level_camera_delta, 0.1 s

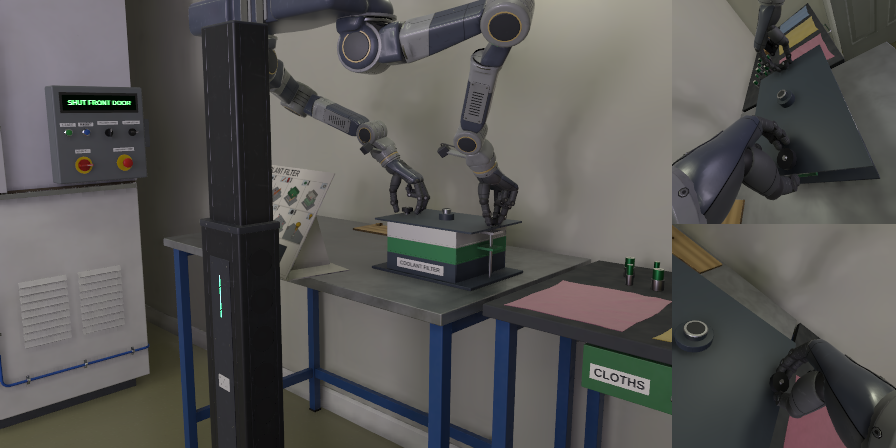R 381 254 1494, 0 100 0, 76 0 64, 20, tips 12 29 124, 23 65 125, 7 63 125, -10 43 56, -22 42 51. L 194 254 1694, 0 100 0, -89 0 46, 46, tips 15 -16 124, 24 -77 125, 6 -77 125, -10 -40 66, -22 -39 59. Base. Camera 1270, 0 17 99, 100 1 0

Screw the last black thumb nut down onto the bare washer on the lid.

R498500503500523500485t518536483i498484494m498484492r499499501l501500501 L500500501500500500499t500500500i500500500m500499500r500500500l500500500
